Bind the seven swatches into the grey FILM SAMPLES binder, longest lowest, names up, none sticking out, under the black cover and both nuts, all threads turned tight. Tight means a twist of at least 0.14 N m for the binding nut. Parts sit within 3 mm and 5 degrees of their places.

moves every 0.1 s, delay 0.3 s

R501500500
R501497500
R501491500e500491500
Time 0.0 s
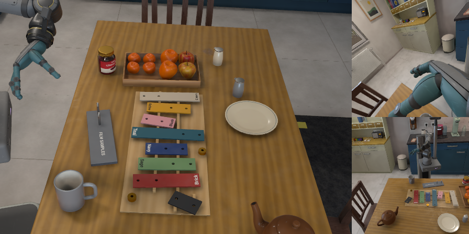C540 R423654455550543425414530460080t513490603i518589604m503590605e345629508

R501482499e500482500
R500473499e500475500
R500469499e500473500
R501469500e500473500
R501471500e500473500
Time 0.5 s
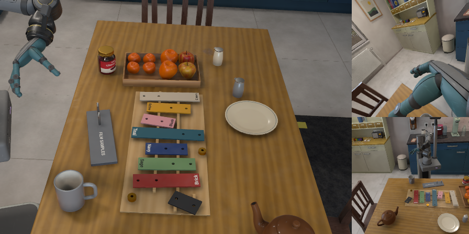C540 R424650455550543425414530460080t513490603i518589604m503590605e345624508

R501473500e500473500
R501473500e500473500
R501476500e500473500
R501484499e500477500
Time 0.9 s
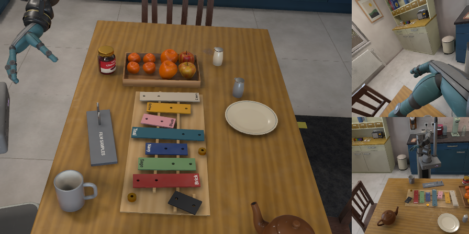C540 R423640455550543425414530460080t513490603i518589604m503590605e345615508

hold
hold
hold
hold
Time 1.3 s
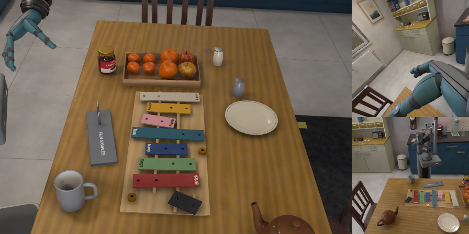C540 R424633455550543425414530460080t513490603i518589604m503590605e345607508

B500501500
B503507500
B509517500
B515530500
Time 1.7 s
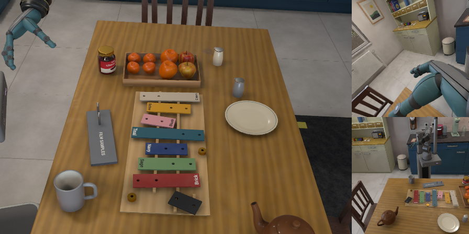C540 R423633455550543425414530460080t513490603i518589604m503590605e345607508

B519540500
R501499504 B523549500
B526555500
B528558500
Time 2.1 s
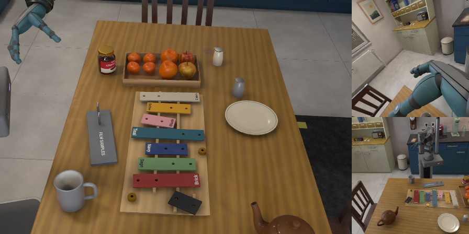C540 R426633467550543425414530460080t513490603i518589604m503590605e348607520

B528558499
B527557499
B525552500
B521545500
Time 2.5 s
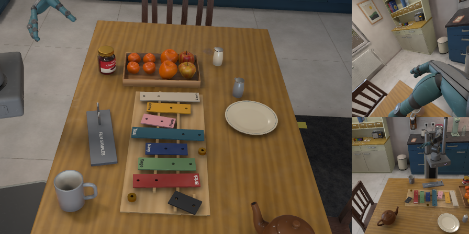C540 R431632494550543425414530460080t513490603i518589604m503590605e352607546

B517536500
B512525500
B506513500
hold
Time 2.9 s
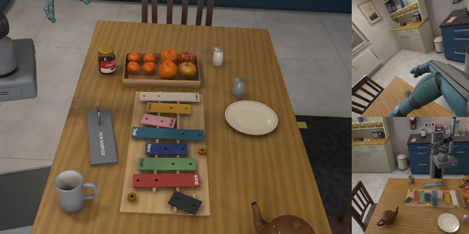C540 R435632515550543425414530460080t513490603i518589604m503590605e356607568

hold
hold
hold
hold
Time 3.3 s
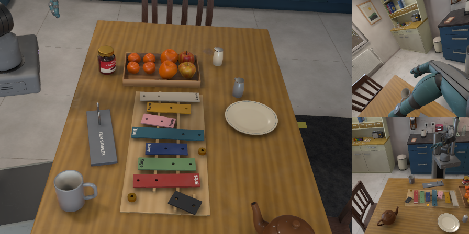C540 R435633518550543425414530460080t513490603i518589604m503590605e357607571

hold
hold
R502500498
R507500494498499498500
R516499485495498494500
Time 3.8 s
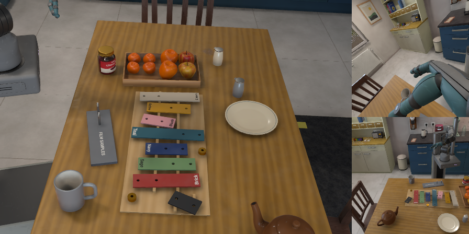C540 R435632518550543425414530460080t513490603i518589604m503590605e357607571

R528500475491496490500
R542501466488494486500
R556505461485490483500
R570511460482485481500e538504475
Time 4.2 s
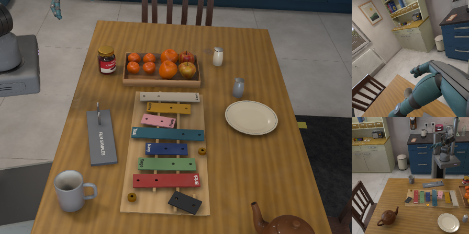C540 R440632514554537424416533457080t513490603i518589604m503590605e359607570

R584520465481478481500e546509477
R596533478482470483500e554514484
R604549495484463488500e559520491
R605568515488456495500e562526500
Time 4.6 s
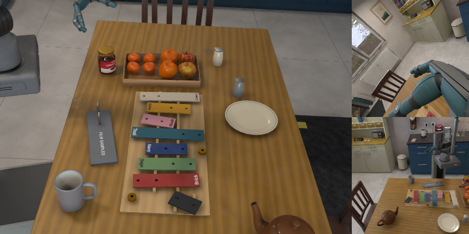C540 R461634502569511428431540439080t513490603i518589604m503590605e371608562

R599588535493452504500e562532509
R585607551497451515500e559537519
R564621559500454526500e554541528
R538628557500460536500e547544536
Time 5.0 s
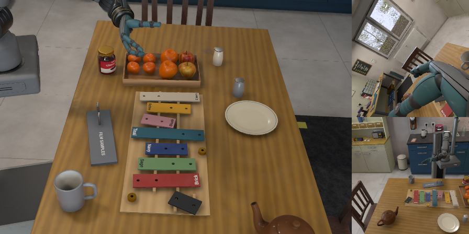C540 R496653505594495465469533411080t513490603i518589604m503590605e392616561

R512625546498470543500e539545541
R491612531494480546500e530544543
R478591514489489544500e521542542
R472566500485495539500e514538539
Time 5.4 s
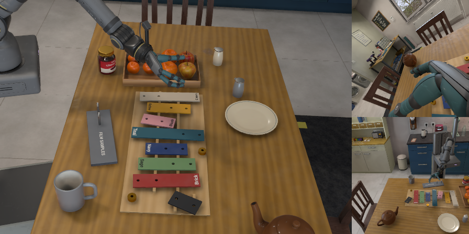C540 R513694525595528512504528404080t513490603i518589604m503590605e408630571

R473543491482500531500e508533535
R477524489483502524500
R483511489485503516500
R490504492489502510500
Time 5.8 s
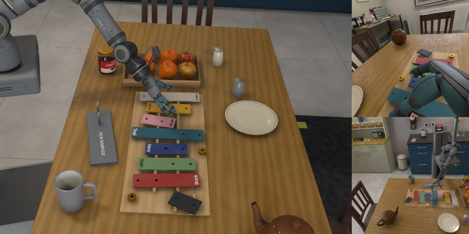C540 R504722528571569512503515401080t513490603i518589604m503590605e414643584

hold
R499500498
hold
hold
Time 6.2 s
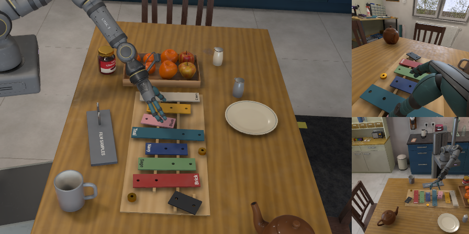C540 R499725524561579500499500400080t513490603i518589604m503590605e414649590

R500504500
R500511500
R500521499
R500528499
R500527499501501500500
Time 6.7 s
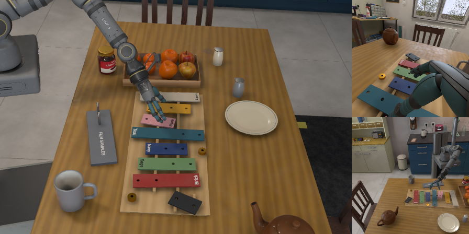C540 R499725524560580499499500400080t513490603i518589604m503590605e415650590

R500522500
R499513500
hold
hold
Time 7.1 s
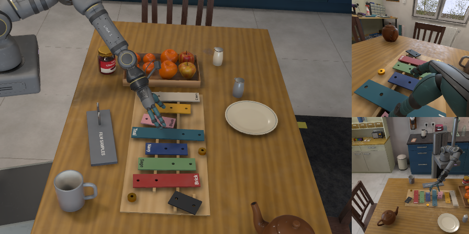C540 R499734524560580499499500400080t513490603i518589604m503590605e417656591

hold
hold
hold
hold
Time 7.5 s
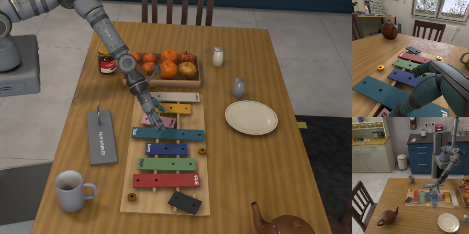C540 R499736524560580499498500400080t513490603i518589604m503590605e417657591

R501499499
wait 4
Ri499500500m500494500
Ri498500500m500472495
Ri496500500m501453477
Ri496500500m502456463
Rm503475466
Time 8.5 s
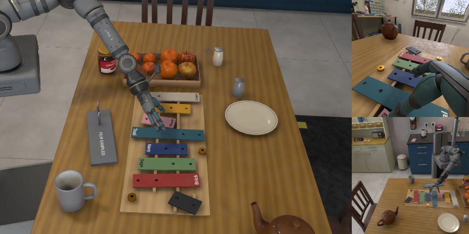C540 R499736524560580499498501400080t513490603i517589604m503586605e417657590

hold
Rm500498493
Rm500499495
Rt500502501i500497501
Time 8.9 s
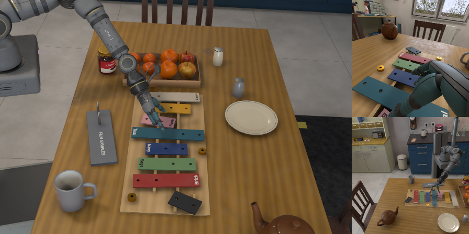C540 R499736524560580499498500400060t513490603i513588604m505538569e417657590

R502503499t500508501i500491501
R504507499t500512501i500488501m500500499
R506511499500499499500t500512501
R508513499
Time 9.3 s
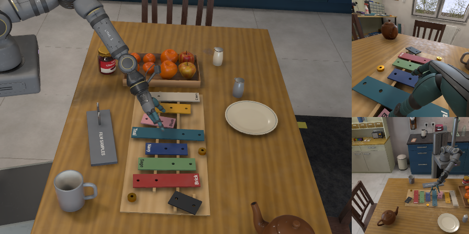C540 R499736524560580499498500400058t513490603i513586605m505536563e417657590

R509514498t500506501i500497501m500500499
R509515498t500492498i500501499m500501500
R507515498499500500500t500497499i500500499m500500501
R506516499i500501499m500500501
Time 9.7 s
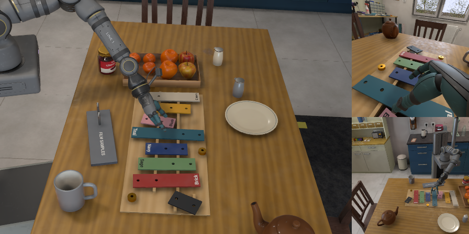C540 R501740524561579500499500400039t513504606i513575606m505536562e419662589

R505515500
R503515500t500503500
R501514499t500511501i500487500m500500498
R500513499t500501500i499500500m500500499
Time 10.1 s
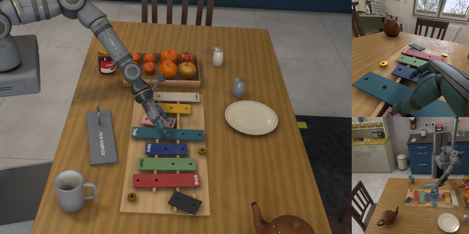C540 R504745523561579499499500400042t513501605i513575605m505537563e420668588

Rt500505500i500495500
R500504500t500497499i500507499m500500501
hold
Rt499497499i500505500
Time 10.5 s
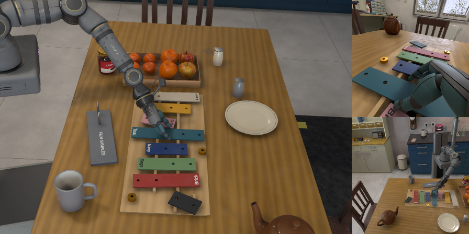C540 R504749523561579499499499400034t513506605i513570606m505537562e420672588

Rt499497499
hold
Rt499506500i500495500
Ri500496500
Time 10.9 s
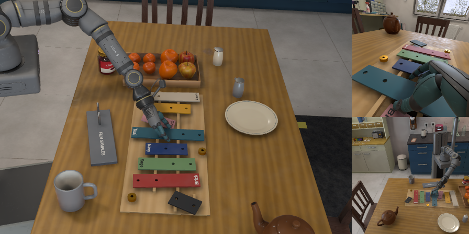C540 R504750523561579499499500400039t514504604i513575605m505537563e420672588

Ri500496500
Rt499505500i500496500
Ri500496500
Rt499500500i500499500
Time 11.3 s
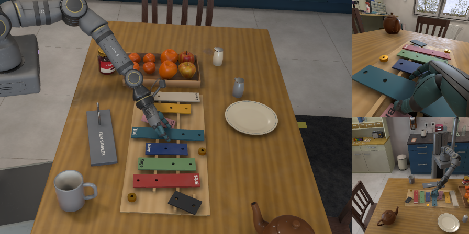C540 R504750523561579499499500400034t513508604i513572605m505537563e420672588

Rt500508500i501492500m500500499
Rt500517498i501484498m500500497
Rt501523496i502479496
Rm500500497
Rt501524496i502477496m500500497
Ri501481496
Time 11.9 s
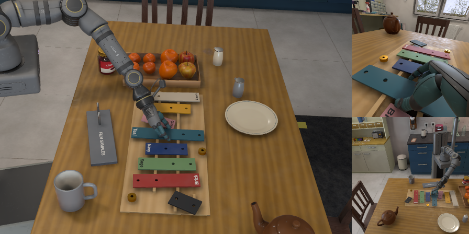C540 R504750523561579499499500400030t514510604i513569605m505537561e420672588

Rt500520496i501480496m500500497
Rt500521495i501480495
R501501500
R501496500m500500498
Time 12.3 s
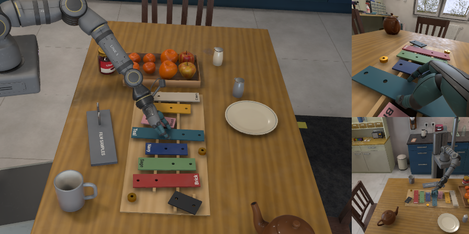C540 R504749523561579499499499400022t515515604i514564605m505537557e420671588

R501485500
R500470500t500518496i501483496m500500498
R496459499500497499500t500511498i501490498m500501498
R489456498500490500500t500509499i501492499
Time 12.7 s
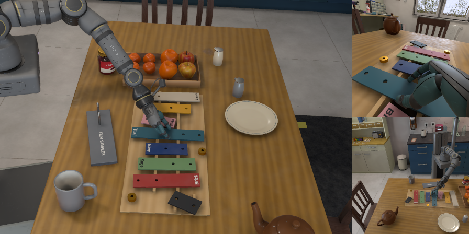C540 R504749523561579499499499400022t514515605i513564605m505537555e420670588

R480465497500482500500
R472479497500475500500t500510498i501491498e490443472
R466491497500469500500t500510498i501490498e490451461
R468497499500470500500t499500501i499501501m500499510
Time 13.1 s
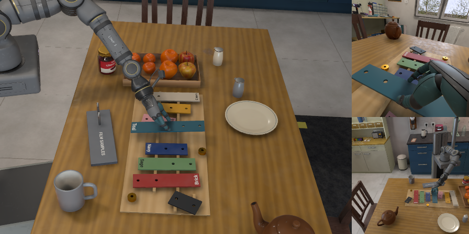C540 R503736523561579503505499400014t514521604i514558604m505538553e418655586

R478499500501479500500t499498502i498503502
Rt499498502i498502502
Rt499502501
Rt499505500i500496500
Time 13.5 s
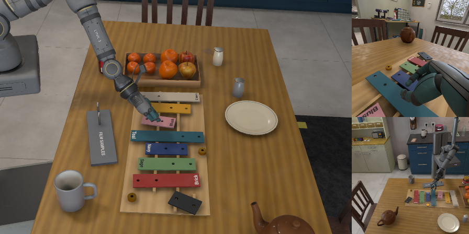C540 R492733522557579521536499407004t514528603i514552604m506536557e415641575

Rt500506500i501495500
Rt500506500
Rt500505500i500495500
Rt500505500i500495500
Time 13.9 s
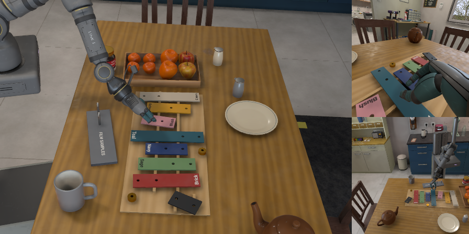C540 R490733523556579525541499409003t512529605i513552605m505537563e415640574

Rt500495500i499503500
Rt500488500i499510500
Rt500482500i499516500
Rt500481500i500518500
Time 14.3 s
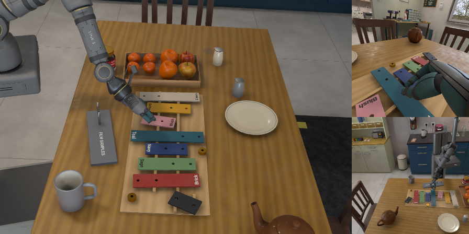C540 R491733523556579525541500409000t513535605i513547606m505537563e415640573

Rt500480500i500518500
hold
hold
hold
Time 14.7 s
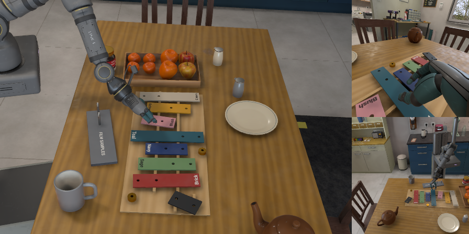C540 R491733523556579525541500409021t513516605i513564606m505537563e415640574

hold
hold
hold
hold
